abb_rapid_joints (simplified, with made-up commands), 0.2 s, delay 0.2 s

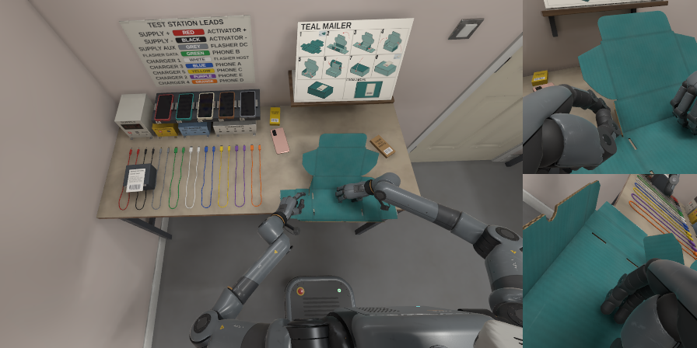R joints 44 42 -67 87 86 -43 -45, 539 -65 839, 2 0 -100, 13 99 0, 40, tips 17 18 124, 26 74 125, 6 75 124, -15 76 121. L joints -5 60 -36 120 31 -21 55, 477 165 928, 6 -57 -82, -98 10 -15, 0, tips 35 -77 95, 30 -110 120, 6 -41 65, -13 -37 59. Torso joints 772. Base. Camera 191 300 1940, 41 2 -91, -2 -100 -3
T_ROB_R: MoveAbsJ [44.3,42.4,-67.4,86.8,85.7,-42.7,-44.8], v10, fine, tool0;
T_ROB_R: g_MoveTo 39.8;
T_ROB_R: Set_thumb [16.9,18.4,123.5];
T_ROB_R: Set_index [26.0,74.4,124.6];
T_ROB_R: Set_middle [5.6,75.0,124.4];
T_ROB_R: Set_ring [-15.2,75.7,121.1];
T_ROB_L: MoveAbsJ [-5.1,60.4,-35.5,120.3,31.4,-20.8,55.3], v10, fine, tool0;
T_ROB_L: g_MoveTo 0.0;
T_ROB_L: Set_thumb [35.1,-76.9,94.5];
T_ROB_L: Set_index [29.5,-109.9,120.4];
T_ROB_L: Set_middle [5.6,-40.6,64.5];
T_ROB_L: Set_ring [-13.0,-37.5,59.2];
Set_torso [771.7];
Set_base [0.0,0.0,0.0];

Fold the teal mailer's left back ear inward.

T_ROB_R: MoveAbsJ [43.9,42.1,-67.4,85.9,86.3,-42.5,-46.0], v20, fine, tool0;
T_ROB_R: g_MoveTo 43.0;
T_ROB_R: Set_thumb [16.4,15.3,123.6];
T_ROB_R: Set_index [26.2,74.8,124.7];
T_ROB_R: Set_middle [5.6,75.2,124.9];
T_ROB_R: Set_ring [-15.4,75.5,121.1];
T_ROB_L: MoveAbsJ [-6.6,57.9,-34.2,120.5,29.3,-22.2,56.8], v50, fine, tool0;
T_ROB_L: Set_index [29.7,-110.5,119.6];
T_ROB_L: Set_middle [5.6,-40.6,64.4];
T_ROB_L: Set_ring [-13.0,-37.4,59.8];
